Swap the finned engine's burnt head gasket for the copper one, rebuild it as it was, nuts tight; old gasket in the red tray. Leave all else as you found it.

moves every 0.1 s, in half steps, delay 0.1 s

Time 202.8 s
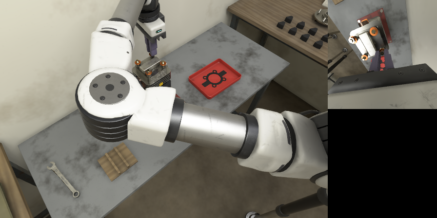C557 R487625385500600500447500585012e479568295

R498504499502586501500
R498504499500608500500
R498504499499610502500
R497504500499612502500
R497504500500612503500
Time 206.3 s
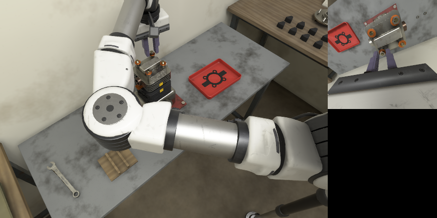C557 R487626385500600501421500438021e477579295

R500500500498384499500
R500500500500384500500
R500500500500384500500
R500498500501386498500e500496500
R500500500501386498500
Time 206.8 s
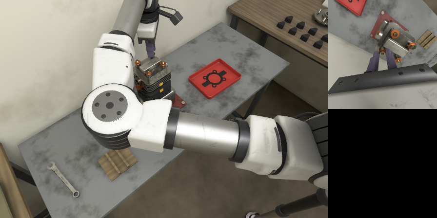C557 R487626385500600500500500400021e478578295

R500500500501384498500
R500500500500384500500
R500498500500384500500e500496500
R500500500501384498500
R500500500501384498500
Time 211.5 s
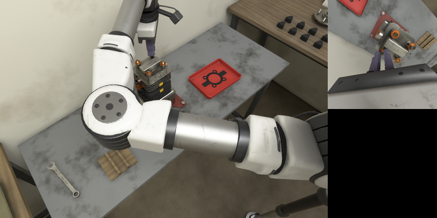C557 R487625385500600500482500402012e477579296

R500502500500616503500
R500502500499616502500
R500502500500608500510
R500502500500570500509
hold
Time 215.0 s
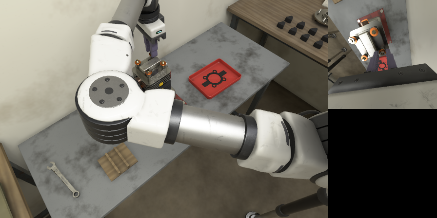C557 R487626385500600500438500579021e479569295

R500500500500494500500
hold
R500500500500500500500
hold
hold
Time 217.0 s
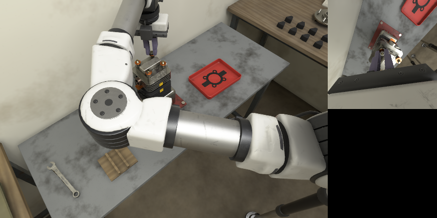C557 R487626385500600500594500467012e478576295

R500500500499616502500
R500500500499616502500e499514504
R500500500500616500500
R500500500500616500500
R500500500500616500500
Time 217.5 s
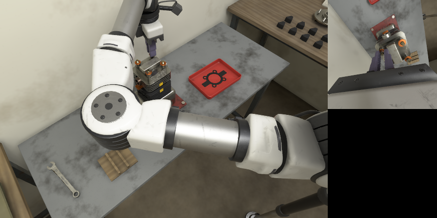C557 R487626385500600500532500405012e477578295

R500500500500614503500
R500500500500614503500
R500500500499616502500
R501500498500616500500
R501500498500616500500e500510500
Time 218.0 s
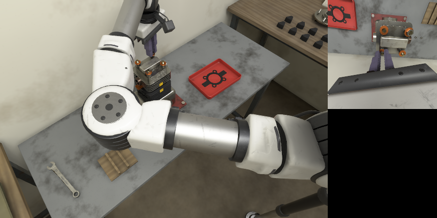C557 R487626385500600500430500429012e477579296

R501500498500608500510
R501500498499572502509
hold
hold
hold
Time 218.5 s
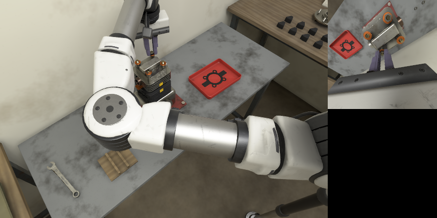C557 R487626385500600500404500474012e477580296

hold
hold
hold
R499500502500492500500
R499500502501458498500
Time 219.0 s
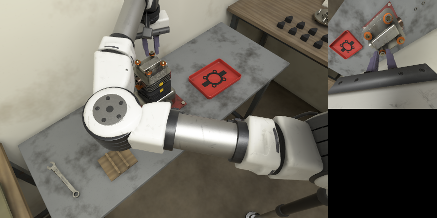C557 R487626385500600500404500472021e477580296

R500500500501420498500
R500500500500396500500
R500500500500390500500
R500500500501390498500e500498500
R500500500500392497500
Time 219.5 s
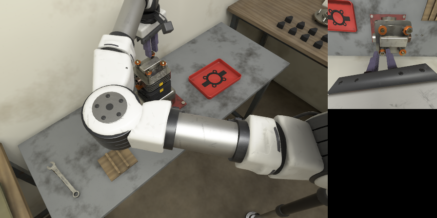C557 R487626385500600500456500410021e477579295

R500500500500392497500
R500500500500390500500
R501500498500390500500e500498497
R500500500501392498500
R500500500501392498500
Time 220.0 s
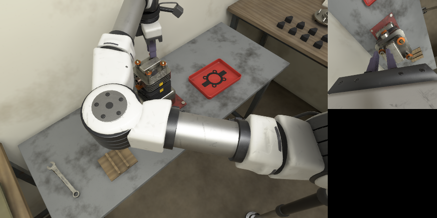C557 R487626385500600500547500412021e477578295

R500500500500390500500
R500500500498390499500
R500500500501390498500
R500500500501392498500e500498497
R500500500500392500500
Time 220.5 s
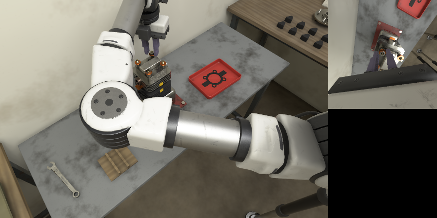C557 R487626385500600500599500488021e478576295

R500500500500390500500
R500500500500390500500
R500500500501392498500
R500498500501392498500
R500500500501390498500
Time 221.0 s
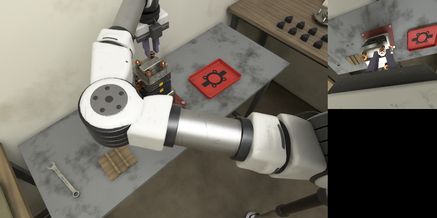C557 R487626385500600500574500567021e478574295

R500500500500398500479e500498500
R500500500500432500500
hold
hold
hold
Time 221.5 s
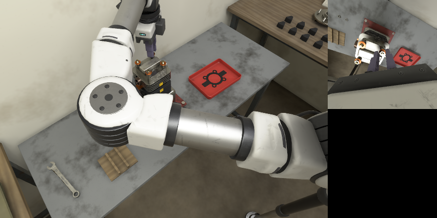C557 R487626385500600500525500597013e478573295

hold
R500500500500506500500
R500500500500542500500
R500500500500580500500
R500500500500602500500
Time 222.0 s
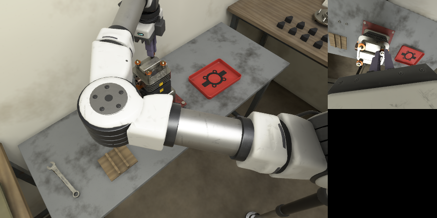C557 R487626385500600500542500591012e478573295

R500500500500606500500
R500500500499608502500
R500500500499608502500
R500500500500606500500
R500500500500606500500
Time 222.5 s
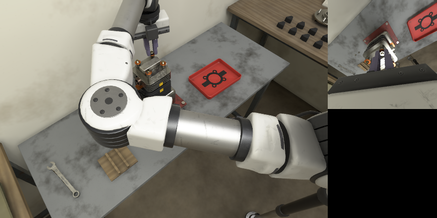C557 R487626385500600500599500512012e478575295

R500500500500608500500
R500500500502608501500
R500500500502608501500
R500500500499606502500
R500500500499606502500e500510503
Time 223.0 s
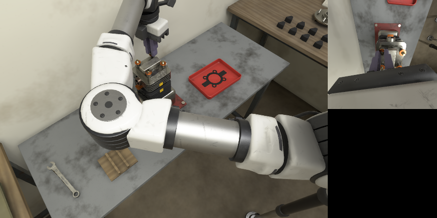C557 R487626385500600500575500433012e478577295

R500500500499608502500
R500500500500608500500
R500500500500608500500
R500500500502606501500
R500500500502604501500
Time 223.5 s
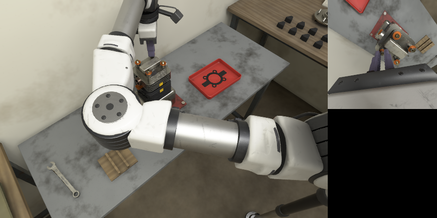C557 R487626385500600500482500402012e477579295

R500500500499588502500
R500500500499568502500
R501500498500538500500
R501500498500516500500
hold
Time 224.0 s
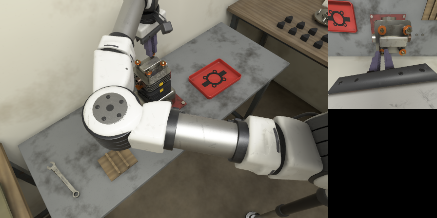C557 R487626385500600500438500422012e477579296

hold
R500500500500500500510
hold
hold
hold
R500496500
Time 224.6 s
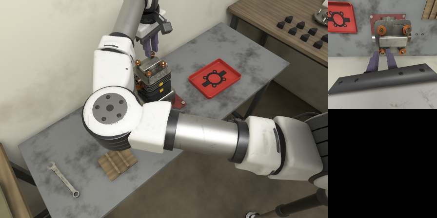C557 R487626385500600500438500422022e477579296

R500476497
R493456492500496500500
R467456474500482500500
R437470451500464500503e497464446
R416486432500452500500e498464426
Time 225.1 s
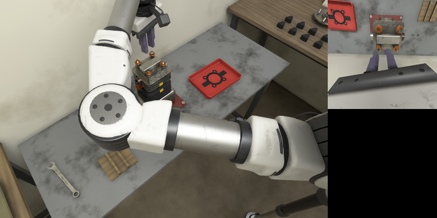C557 R483619382500600500444500417022e478576294

R410494427500450500500
R410500427500448500500
R410500427500448500500
R409500424500448500500
R409502424500448500500
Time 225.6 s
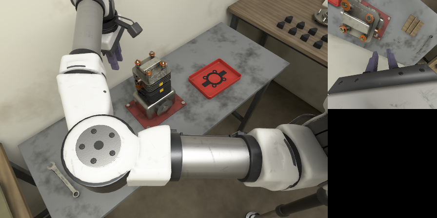C557 R460618364500600500486500401025e478571277

R410512427500444500500
R413528432500438500500
R427554441500434500500
R444580455500432500500
R466600472500436500500
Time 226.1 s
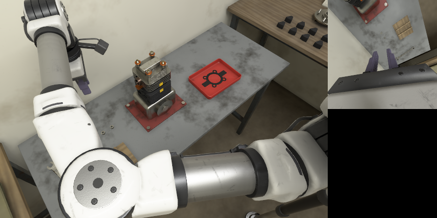C557 R440625347500600500538500407025e479573266

R482610488500442500500
R494616495500446500500
R498616499500446500500
R500616500500448500500e501566506
R499614502500448500500
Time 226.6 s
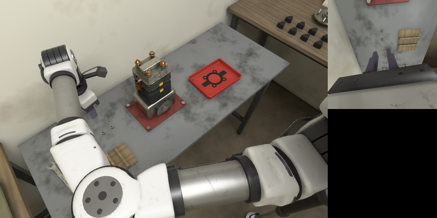C557 R436656344501600500581499441025e478590264

R500610500502452501500
R500600500502456501500
R500574500500466500500
R500546500500478500500
R500522500
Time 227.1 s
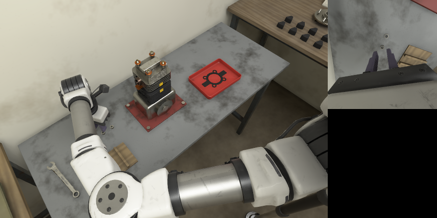C557 R437677344501600500595499470025e479600266

hold
hold
hold
R500512500
R500526500
R500530500
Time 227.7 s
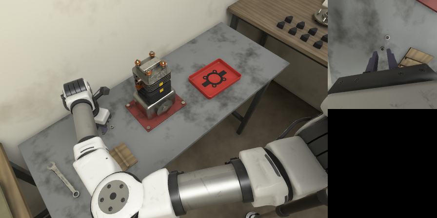C557 R437681344500600500596500472025e480603267

R500524500
R500520500
R500518500499498502500
hold
R502504501500500500500
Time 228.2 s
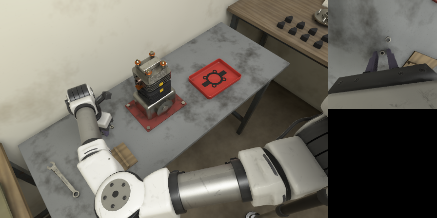C557 R437686344500600500596500473025e480605268

R500500500
R500500500500500500475
hold
hold
hold
hold
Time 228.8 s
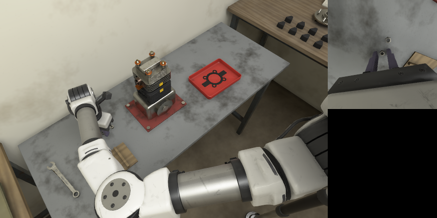C557 R437686344500600500596500472025e480605268

hold
hold
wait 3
R500478500
R500454500500496500500
R500424500500478500500
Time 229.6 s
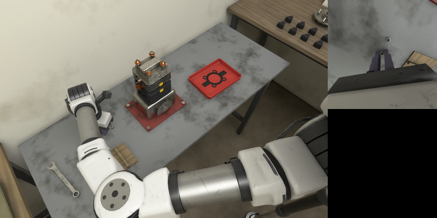C557 R437682344500600500596500473012e480603267

R502406501501458498500
R500390500501446498500
R502384501501442498500e496452489
R502380501500440500500e498450490
R500380500498438499500
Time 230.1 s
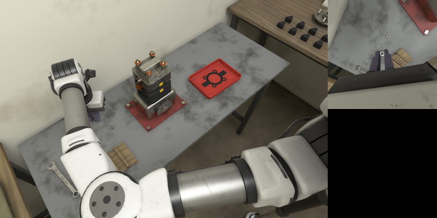C557 R437658344500600500599500512012e479594264

R500378500500438497500
R503378503501438498500
R515382510500434500500
R530390524500428500500
R553412543501422498500
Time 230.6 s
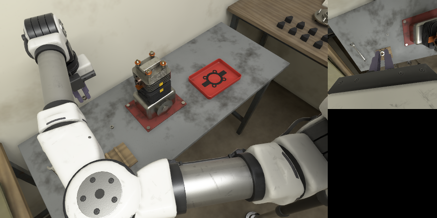C557 R438628345500600500578500563012e478579264

R573438559501420498500
R587468570500426497500
R591488576500432497500e495490547
R593500575501438498500
R593504575500440500500
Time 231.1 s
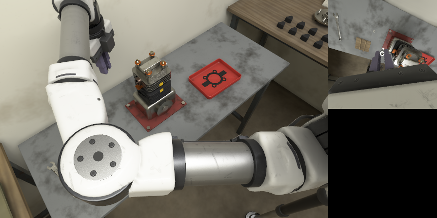C557 R458617361500600500524500597012e478570272

R586506569500444500500
R575508560501452498500
R548520539501468498500
R525530520501484498500
R507532508
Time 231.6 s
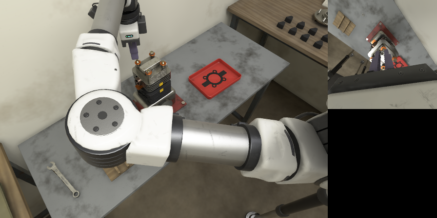C557 R475621376500600500485500599012e478569285

R502524501500498500500
R500520500
R500516500
R500510500
R498504499
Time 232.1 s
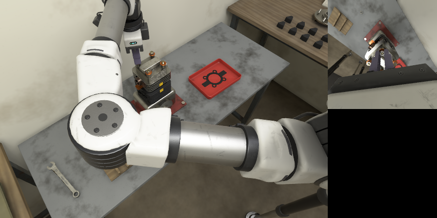C557 R476625376500600500484500599012e477571285

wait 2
R498504499500546500500
R498504499500590500500
R498504499499616502500
R498504499499618502500
R497504500499618502500e497520503
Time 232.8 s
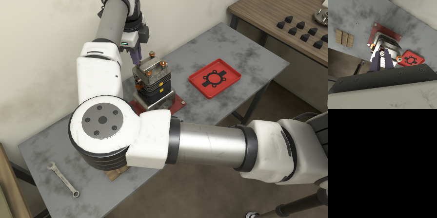C557 R476625376500600500542500591012e477573285

R497504500500618500500
R497504500500618500500
R499504502502618501500
R499504502500618503500
R500504500500620503500
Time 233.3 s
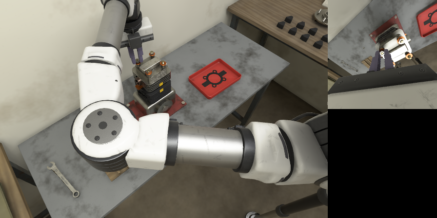C557 R476625376500600500599500512012e477576285

R500504500499620502500
R500504500499618502500
R500504500500618500500
R500504500500618500500
R500504500499620502500
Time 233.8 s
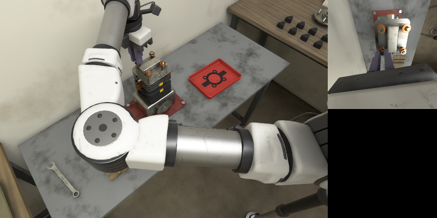C557 R475625376500600500562500422012e477577286

R500504500499620502500e499516504
R501504498499620502500
R501504498500618500500
R501504498499618502500
R501504498499618502500
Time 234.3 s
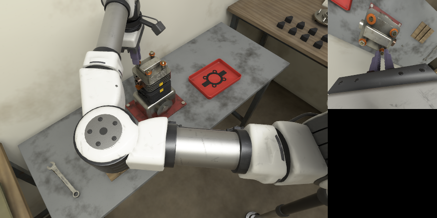C557 R475625376500600501475500403012e477579286

R501504498499618502500
R501504498497612500510
R501504498497574500509
hold
R500504497500506500500
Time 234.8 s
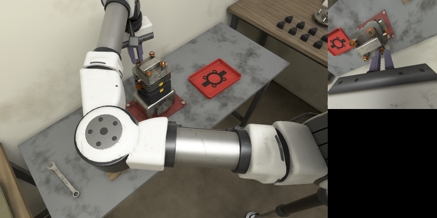C557 R476625376500600500408500460012e476580286

hold
hold
R500500500500494500500
R500500500498456499500
R500500500498414499500
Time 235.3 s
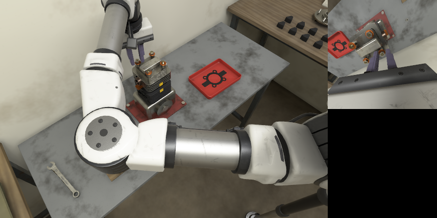C557 R476626376500600500408500462021e476580286

R500498500500390500500e500502500
R500498500500384500500
R500500500501384498500
R500500500501384498500
R500500500501384498500
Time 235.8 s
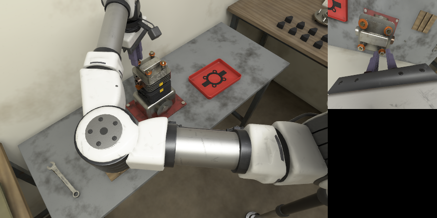C557 R476626376500600500471500404021e477580286

R500500500500384500500
R500500500500386500500
R500500500501386498500
R500498500501384498500
R500500500501384498500
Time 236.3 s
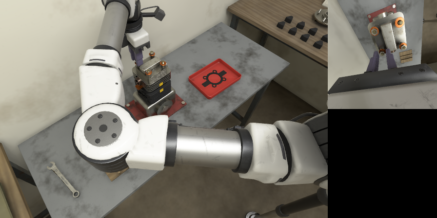C557 R476626376500600500572500431021e477577285

R500500500501384498500e500498500
R500500500500384497500
R500500500498384499500
R500500500500386500500
R500500500500386500500
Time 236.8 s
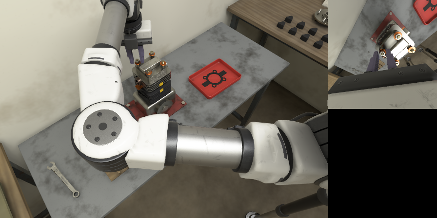C557 R476626376500600499597500525021e477575286

R500498500501384498500
R500498500501384498500
R500500500500384500500e501492498
R500500500500384500500
R500500500500384500500
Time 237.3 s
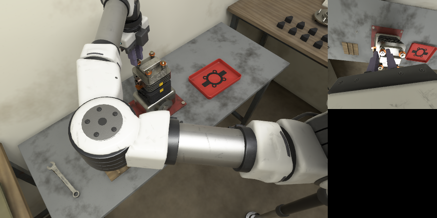C557 R476626376500600500531500595021e477573285

R500498500501384498500
R500498500501386498500
R500500500501386498500e501492498
R500500500498392499479
R502500501500428500500
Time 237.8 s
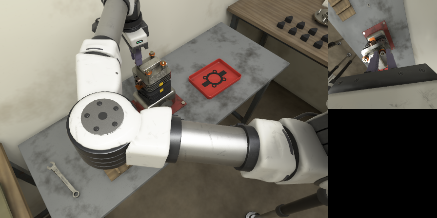C557 R475625376500600500445500583021e478570285

R502500501500470500500
R500500500
hold
hold
R500500500500508500500
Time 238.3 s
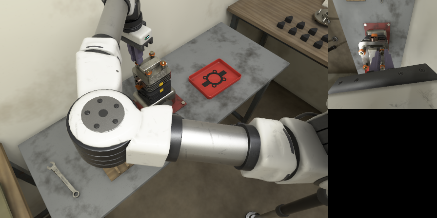C557 R476625376500600500421500562012e478569285

R500500500500544500500
R500500500500586500500
R498500499500610500500
R498500499499616502500
R498500499499616502500
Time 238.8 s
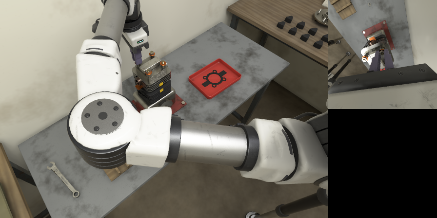C557 R476625376500600500469500595012e477571285

R500500500500616503500
R500500500502614501500e497518500
R500500500500614500500
R498500499500616500500
R498500499499616502500
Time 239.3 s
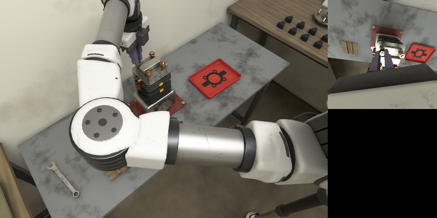C557 R476625376500600500564500577012e477574285

R500500500500616503500
R500500500500616500500
R500500500500616500500
R500500500499616502500
R500500500500616503500
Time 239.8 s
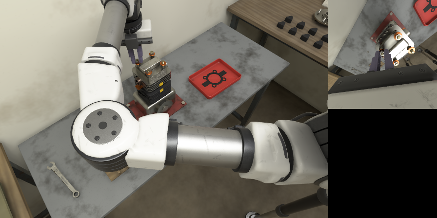C557 R476626376500600500599500487012e477576286

R500500500500614503500e499516502
R500500500500614500500
R500500500500616500500
R500500500500616500500
R500500500499616502500
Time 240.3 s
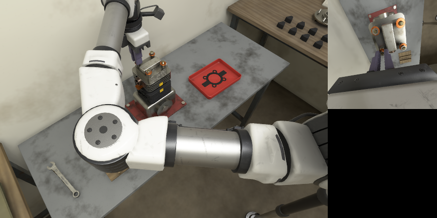C557 R476626376500600500542500409012e477579286

R500500500499616502500
R501500498499616502500
R501500498500616500500
R501500498500616500500
R501500498499614502500
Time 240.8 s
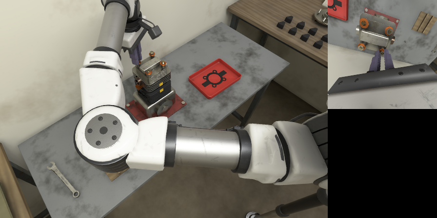C557 R476626376500600500446500416012e477580286

R501500498499608502510
R501500498499570502509
R500500497500530500500
hold
hold
